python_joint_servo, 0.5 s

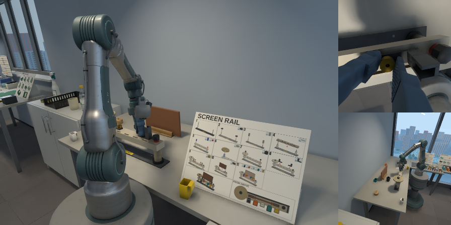R joints -45 9 123 -7 58 -121, 308 242 138, -4 -19 -98, -17 -97 20, 25. Torso joints 63. Base. Camera -145 -645 588, 54 77 -34, 80 -59 -7
arm.servo_j([-0.786, 0.154, 2.150, -0.125, 1.005, -2.107])
arm.gripper.move(0.025)
torso.move(0.063)
base.move(0.000, 0.000, 0.000)

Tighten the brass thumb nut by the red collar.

arm.servo_j([-0.690, 0.159, 2.146, 0.109, 1.015, -1.158])
arm.gripper.move(0.014)
